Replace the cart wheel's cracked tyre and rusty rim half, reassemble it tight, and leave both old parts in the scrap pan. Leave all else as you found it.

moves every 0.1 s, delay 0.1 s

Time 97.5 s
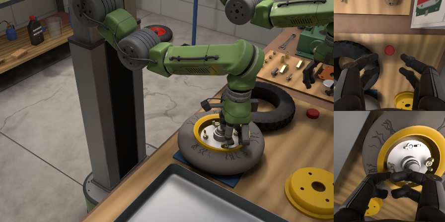C538 R541666428500600500504500600000t500500646i518511608m482511608r482489608e478618470 L621659486500600500581500441048t519532647i518468647m482468647r482532647e560611531

R499503510500466500500
R497500511500442500500
R494499510500437500500
R491500508500436500500t501503499e492490505 Le501500499
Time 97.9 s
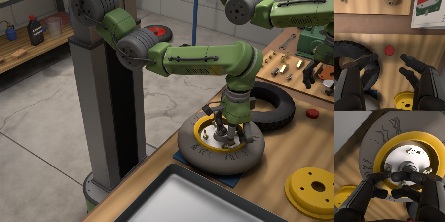C538 R541667431500600500461500592000t500497647i518511608m482511608r482489608e476618472 L621659485500600500580500441048t519532647i518468647m482468647r482532647e560611531

R490500506500435500500t501504499
R489500502501436500500t501505499
R488500499501436500500t501506499
R489501496500436500500t501506498
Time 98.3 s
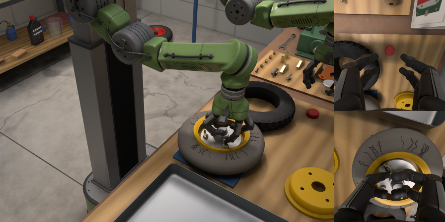C538 R538667433500600500404500526000t500497648i518511608m482511608r482489608e473614474 L621659486500600500580500441048t519532647i518468647m482468647r482532647e560611531

R490501494500437500500t501507498
R492500492500437500500
R494499490500444499500t502506497
R497494492499485499500
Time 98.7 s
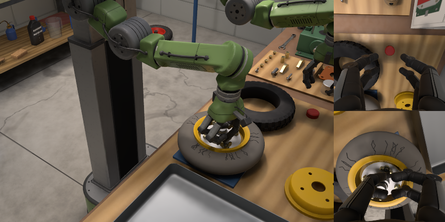C538 R535667431499600501418500442000t499499648i518511608m482511608r482489608e471611474 L621659486500600500581500441048t519532647i518468647m482468647r482532647e560611531

R499488495499532500500t502505497
R503488497499558500500
R506493499500564500500t500501500
R507498500500564501500t499497502
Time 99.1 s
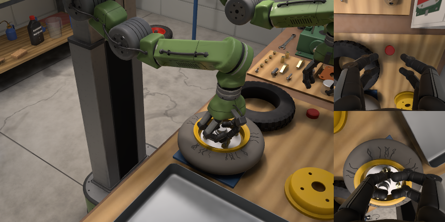C538 R535664429500600500402500480000t501504645i518511608m482511608r482489608e472611473 L621659485500600500580500441048t519532647i518468647m482468647r482532647e560611531

R507499500500560501500t499496502
R504499500500539500500
hold
R499499500500503500500
